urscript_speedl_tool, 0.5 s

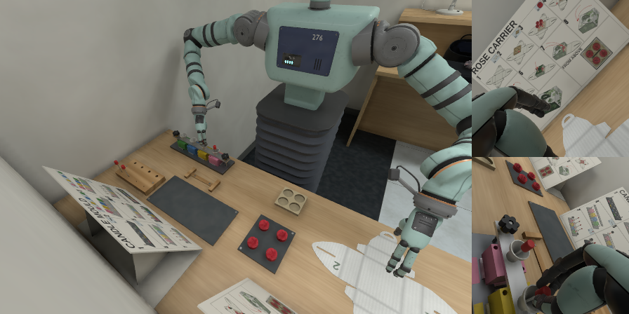R -159 570 731, -2 100 -5, -1 -5 -100, 6, tips 13 30 104, 20 48 105, 5 48 105. L 339 486 211, 0 100 0, 56 0 83, 81, tips 13 10 103, 18 -89 104, 3 -89 105. Base. Camera 1467, -2 67 74, 100 3 0

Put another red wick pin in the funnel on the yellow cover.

speedl(in_tool([0.000, 0.000, 0.000, 0.00, 0.00, 0.00]), a=5) # right
rq_move(185) # right
set_thumb([-0.002, -0.031, 0.005]) # right
set_index([0.002, 0.028, 0.005]) # right
set_middle([0.000, 0.026, 0.004]) # right
speedl(in_tool([0.000, 0.000, 0.000, 0.00, 0.00, 0.00]), a=5) # left
rq_move(0) # left
set_thumb([0.000, 0.000, 0.000]) # left
set_index([0.000, 0.000, 0.000]) # left
set_middle([0.000, 0.000, 0.000]) # left
set_base([0.000, 0.000, 0.000])
